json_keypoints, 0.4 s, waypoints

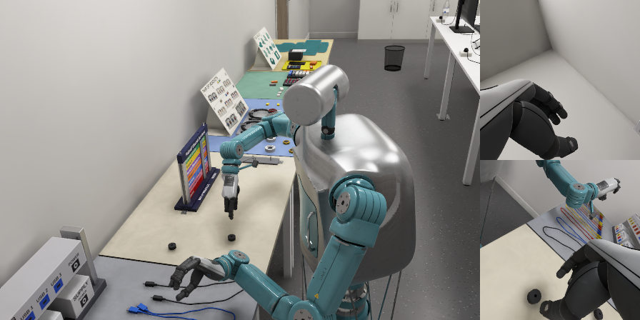R 353 -224 116, 0 0 -100, 35 94 0, 27, tips 15 18 124, 15 76 125, 6 44 74. L 542 235 220, 70 70 -18, -13 -12 -98, 32, tips 14 -23 125, 21 -70 125, 4 -70 125. Base. Camera 445 1058 1005, -9 -88 -47, -99 13 -6
{"right": {"points": [353.4, -224.4, 235.9, 344.6, -246.5, 115.9, 361.0, -202.4, 115.8], "thumb": [15.1, 17.7, 124.4], "index": [15.4, 75.8, 125.0], "middle": [6.1, 43.5, 74.4]}, "left": {"points": [458.4, 151.8, 241.4, 538.4, 232.4, 194.8, 545.2, 238.5, 245.8], "thumb": [14.4, -23.3, 124.7], "index": [21.5, -69.9, 125.2], "middle": [4.5, -70.4, 124.9]}, "base": [0.0, 0.0, 0.000]}

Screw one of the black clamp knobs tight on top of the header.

{"right": {"points": [366.4, -211.0, 156.6, 362.3, -234.2, 36.6, 370.7, -187.4, 36.6], "thumb": [15.2, 17.7, 124.4], "index": [15.4, 76.5, 125.2], "middle": [5.5, 43.6, 74.2]}, "left": {"points": [458.5, 151.9, 241.4, 538.5, 232.6, 194.8, 545.3, 238.6, 246.1], "thumb": [14.5, -23.2, 124.7], "index": [21.4, -69.9, 125.2], "middle": [4.5, -70.5, 124.9]}}
